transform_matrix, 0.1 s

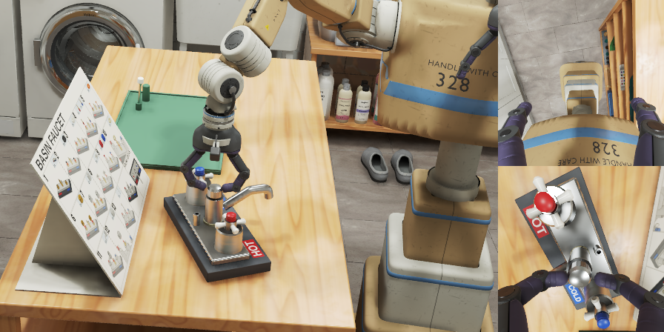R 424 -527 971, 0 0 -100, 7 -100 0, 30, tips 0 -23 130, 0 23 131. L 284 -8 1226, 0 0 -100, 0 -100 0, 126, tips 0 75 146, 0 -74 147. Base. Camera 1813 -330 1810, -87 -8 -48, -14 99 8
right matrix: 0.997 0.075 -0.001 0.424 0.075 -0.997 -0.001 -0.527 -0.001 0.001 -1.000 0.971; gripper: 0.030; thumb: 0.000 -0.023 0.130; index: 0.000 0.023 0.131
left matrix: 1.000 0.000 -0.002 0.284 0.000 -1.000 0.003 -0.008 -0.002 -0.003 -1.000 1.226; gripper: 0.126; thumb: 0.000 0.075 0.146; index: 0.000 -0.074 0.147
base: 0.000 0.000 0.000

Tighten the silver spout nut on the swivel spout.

right matrix: 0.999 0.048 0.002 0.425 0.048 -0.999 -0.002 -0.527 0.001 0.002 -1.000 0.971; gripper: 0.024; thumb: 0.000 -0.022 0.130; index: 0.000 0.018 0.131
left matrix: 1.000 0.000 -0.001 0.284 0.000 -1.000 0.003 -0.008 -0.001 -0.003 -1.000 1.226
